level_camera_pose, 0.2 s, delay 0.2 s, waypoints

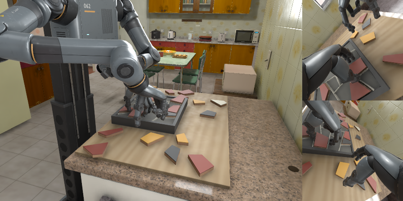R 0 311 636, -1 100 -1, 78 2 63, 79, tips 17 -1 124, 28 95 125, 6 95 125, -13 40 66. L -50 349 788, -4 100 6, -93 -6 36, 54, tips 17 -11 124, 27 -81 125, 6 -81 125, -13 -41 62. Base. Camera 414, 1 36 93, 100 -2 0
R500578409499600499578502563079t500500500i500500500m500500500r500500500 L487587447496600506407494536054t500500500i500500500m500500500r500500500 B500500500

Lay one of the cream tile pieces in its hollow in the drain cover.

R500578410499600500578501563079 L488585447497600506407495536054t500499500r500500505
